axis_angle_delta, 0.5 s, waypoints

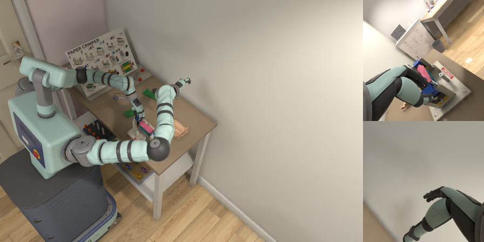R 648 -240 313, 47 7 -88, 87 13 48, 81, tips 13 -10 103, 18 89 104, 3 90 105. L 471 -99 111, -1 0 -100, -5 100 0, 15, tips 13 -25 105, 21 -52 106, 6 -53 105. Base. Camera -174 -891 1363, 50 38 -78, 69 -72 9

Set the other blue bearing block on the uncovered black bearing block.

right position: 0.0 0.0 0.0; index: 0.0 0.0 0.0
left position: 0.0 0.0 -0.6; gripper: 0.0; thumb: 0.1 -1.1 -0.3; index: -0.1 0.6 -0.2; middle: -0.1 0.4 -0.2
